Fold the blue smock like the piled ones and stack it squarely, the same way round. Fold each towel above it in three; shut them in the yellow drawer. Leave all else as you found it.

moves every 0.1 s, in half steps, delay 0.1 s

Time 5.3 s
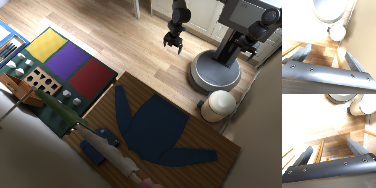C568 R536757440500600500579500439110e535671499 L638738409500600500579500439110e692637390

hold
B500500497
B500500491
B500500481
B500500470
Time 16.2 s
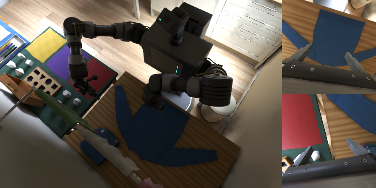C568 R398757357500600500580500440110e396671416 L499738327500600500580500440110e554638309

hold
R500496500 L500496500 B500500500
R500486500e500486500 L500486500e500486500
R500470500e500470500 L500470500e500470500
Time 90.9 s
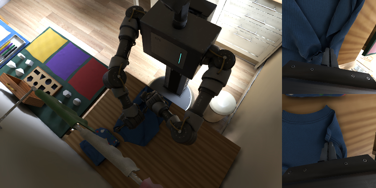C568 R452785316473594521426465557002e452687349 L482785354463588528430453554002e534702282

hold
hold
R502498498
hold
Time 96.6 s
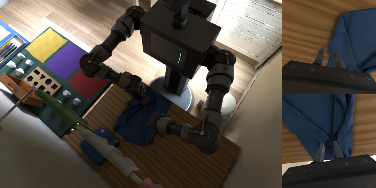C568 R484771343509599496421510561028e423677363 L504775295500600500421500561028e550672272

R583514498504500499500 L473516476
R583514496e573516461 L475516477
R583514496502500498500e575512465 L475516477
R583514496504500499500 L474516479
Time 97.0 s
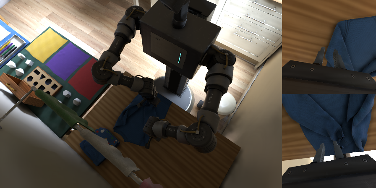C568 R501774342510599499421509561028e437681354 L498779290500600500421500561028e547674273

R578520490 L482514486
R573530479504500500500 L493514495
R566536470502500502500 L498512498
R565536468501500504500e574544487 L500512500
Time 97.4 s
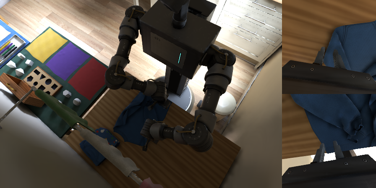C568 R517779339510599502421507561028e453685348 L495782287500600500421500561028e544677274

R545532477e553550495 L500516500
R521528491e524542501 L500522500
R500524498500500500500e506528503 L500524500
R496524501e498520504 L500524502
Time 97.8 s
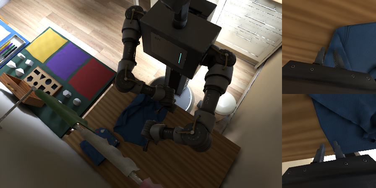C568 R525785335508600502421505561028e464694347 L496785287500600500421500561028e543679275

R498524500e500522504 L500524502
R502524500 L500524500
R500518500 L500516500
L500508500
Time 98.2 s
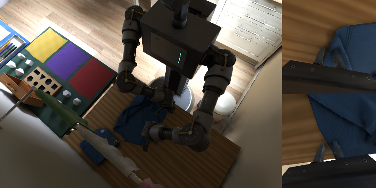C568 R524790335508600503421505561028e464698348 L495790287500600500421500561028e543683275

hold
hold
hold
R498504502500500500497 L500504502500500500497
L498504502
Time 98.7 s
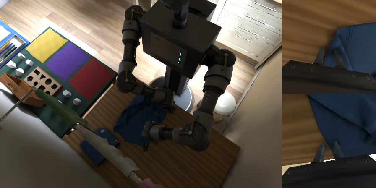C568 R524790335508600502421505561028e465699348 L495790287500600500421500561028e543683275

R496504503502500500497 L496504503
R496504503502500500497 L496504503500500498497
R496504503502500500497
R496502503502500500497 L498504504500500500497
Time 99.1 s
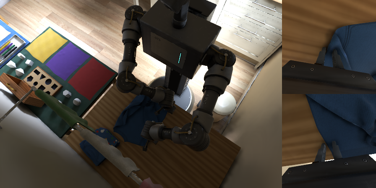C568 R524790336507600503421504561019e465699348 L495790288500600500421500561022e542684275

R496502503502500500497 L496504503500500500500
R496502503500500502497e500512502 L496504503500500500497
R496502503500500502497e500510502
R496502503502500500497 L498502504500500500497
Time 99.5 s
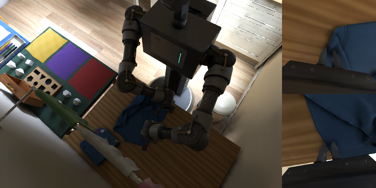C568 R523790336506600504421503561015e464699348 L494790288499600500421500561016e542684275

R498502502502500500497
R498502500500500500497 L498504502500500498497
hold
R500502500500500500497 L500504500500500500497
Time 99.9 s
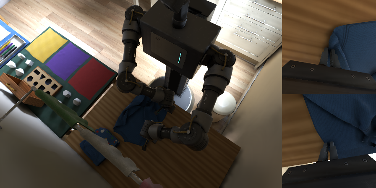C568 R522790337506600504421502561007e464700348 L493790289500600500421500561009e541684276

hold
L502504498500500500497
hold
hold
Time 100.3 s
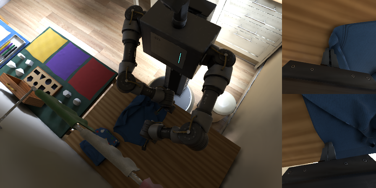C568 R522790337505600504421501561000e465700348 L493790289499600500421499561003e541684276

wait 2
L502504498500500498507
hold
R500502500500500500534
R502492498500500502500e501520504
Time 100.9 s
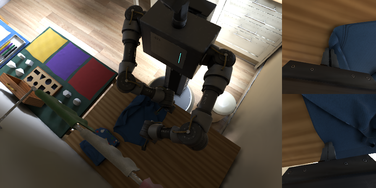C568 R522790337505600504421501561000e465700348 L493790289500600500421500561004e541684276

R499482496501500506500e505540509
R497482496503500506500e507538509
Re505520505
R502498500
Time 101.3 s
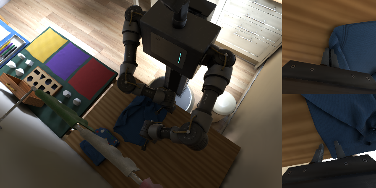C568 R522787336502600505421498561034e465705349 L493790289500600500421500561004e541684276

hold
R502506498
R500512498
R500516498
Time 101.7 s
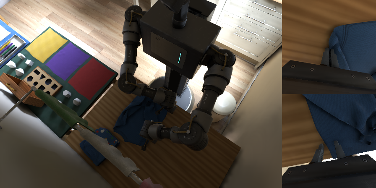C568 R522788336502600506421498561034e466706349 L493790289500600500421500561004e541684276

R500516500e499518506
R500512500
hold
hold
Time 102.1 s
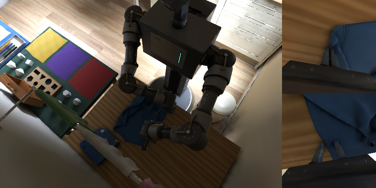C568 R523790336502600506421498561034e466709350 L493790289500600500421500561004e541684276

hold
R496504501500500500497
R494504503e492492499
R491504505e490486497
R491504505500500500497e490484497
R491502507500500500497e490484497
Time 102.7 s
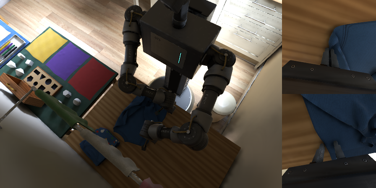C568 R522790337501600505421498561031e466707349 L493790289500600500421500561004e541684276

R491502505500500498497e488488499
Re492494499
R498504502500500500497
hold
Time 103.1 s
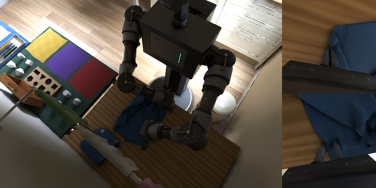C568 R521790338502600505421498561025e464704349 L493790289500600500421500561004e541684276

R500504500500500500497
hold
R500502500500500498497
hold
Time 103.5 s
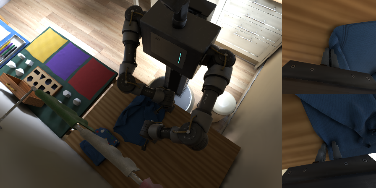C568 R520790338501600505421498561020e465704349 L493790289500600500421500561004e541684276

R500504498500500500497
hold
R500504500500500500497
hold
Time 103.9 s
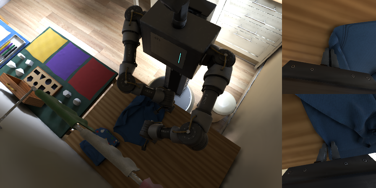C568 R520790338501600505421498561015e465704349 L493790289500600500421500561004e541684276

R500504500500500498497
R500504500500500498496
R500502498500500498497
R500502498500500500500e500490498
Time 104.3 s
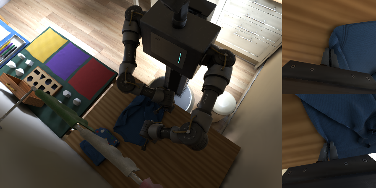C568 R520790338502600505421498561007e464704349 L493790289500600500421500561004e541684276

R500502498500500500497e502484496
R500502500e500482496
Re500492498
hold
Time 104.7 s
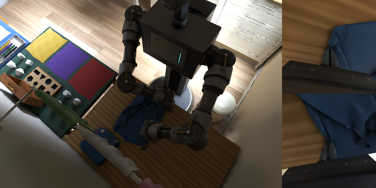C568 R520790338502600505421498561003e465702348 L493790289500600500421500561004e541684276

hold
R498488504495500493500e476484501 L498486504496500498492
R493474505488500486500e451478504 L493470505495500495500
R489464507484502484500 L489458509495500493500
